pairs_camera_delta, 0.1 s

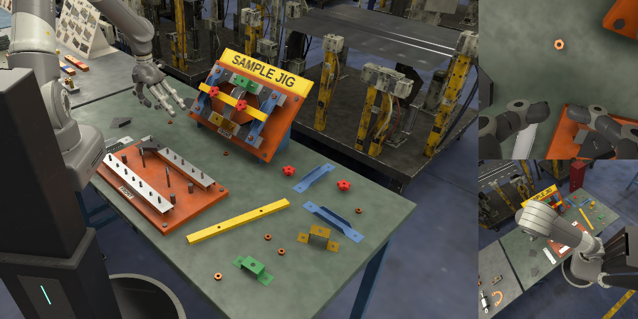R -325 -197 1431, 5 84 55, 86 25 -46, 20, tips 0 -23 158, 30 125 157, 0 21 160, -30 125 157. Base. Camera 812, 1 -80 -60

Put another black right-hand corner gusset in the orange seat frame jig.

position x=-3 y=-37 z=+52 rotation rx=+2.7 ry=-11.4 rz=-9.8 grip=+1 thumb thumb_x=+0 thumb_y=-1 thumb_z=+0 index index_x=+0 index_y=+0 index_z=+0 middle middle_x=+0 middle_y=+0 middle_z=+0 ring ring_x=+0 ring_y=+0 ring_z=+0 | base forward=+0 left=+0 turn_left=+0.0
